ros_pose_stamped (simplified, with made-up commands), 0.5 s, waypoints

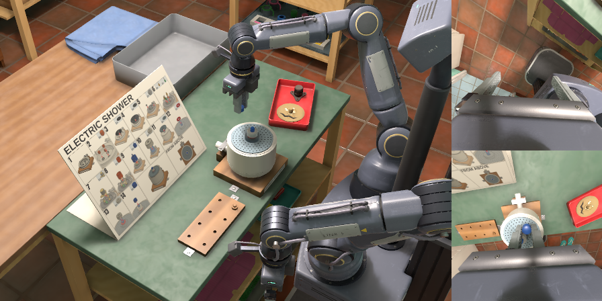R 469 -35 209, 1 0 -100, -6 -100 0, 19. L 130 370 113, 0 0 -100, 42 -91 0, 110. Base. Camera -177 1031 1277, 39 -59 -71, -84 -55 0
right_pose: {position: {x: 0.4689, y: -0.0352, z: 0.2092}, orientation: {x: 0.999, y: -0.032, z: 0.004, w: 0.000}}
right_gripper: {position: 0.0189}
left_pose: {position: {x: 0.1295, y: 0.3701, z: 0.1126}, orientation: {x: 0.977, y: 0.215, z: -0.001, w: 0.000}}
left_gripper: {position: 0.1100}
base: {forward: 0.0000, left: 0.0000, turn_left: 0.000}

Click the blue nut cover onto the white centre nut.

right_pose: {position: {x: 0.4138, y: -0.0111, z: 0.1968}, orientation: {x: 0.994, y: 0.105, z: -0.002, w: 0.001}}
right_gripper: {position: 0.0000}
left_pose: {position: {x: 0.1291, y: 0.3703, z: 0.1126}, orientation: {x: 0.977, y: 0.215, z: -0.001, w: 0.001}}
base: {forward: 0.0001, left: 0.0001, turn_left: 0.000}
